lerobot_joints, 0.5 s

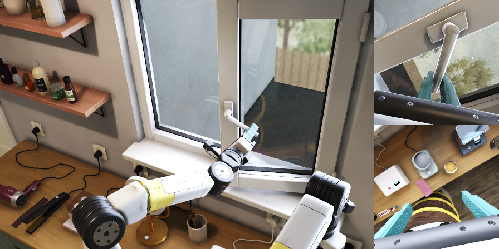R joints -12 6 -2 74 -9 101 9, 495 -155 1322, 0 0 -100, 0 -100 0, 110. L joints 11 3 19 105 -121 32 170, 725 242 1405, 94 32 -6, 23 -54 81, 17. Camera -65 -412 2219, 50 62 -61, 74 -67 -8
{"right_j1.pos": -12.4, "right_j2.pos": 6.5, "right_j3.pos": -1.9, "right_j4.pos": 73.6, "right_j5.pos": -9.0, "right_j6.pos": 101.5, "right_j7.pos": 8.8, "right_grip.pos": 100, "left_j1.pos": 11.3, "left_j2.pos": 2.6, "left_j3.pos": 19.3, "left_j4.pos": 105.1, "left_j5.pos": -121.0, "left_j6.pos": 32.1, "left_j7.pos": 169.7, "left_grip.pos": 15}

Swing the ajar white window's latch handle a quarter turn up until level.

{"right_j1.pos": -12.3, "right_j2.pos": 6.6, "right_j3.pos": -1.9, "right_j4.pos": 73.5, "right_j5.pos": -9.0, "right_j6.pos": 101.5, "right_j7.pos": 8.7, "right_grip.pos": 100, "left_j1.pos": 52.5, "left_j2.pos": 6.6, "left_j3.pos": 65.0, "left_j4.pos": 104.6, "left_j5.pos": -123.5, "left_j6.pos": 37.3, "left_j7.pos": 172.7, "left_grip.pos": 0}
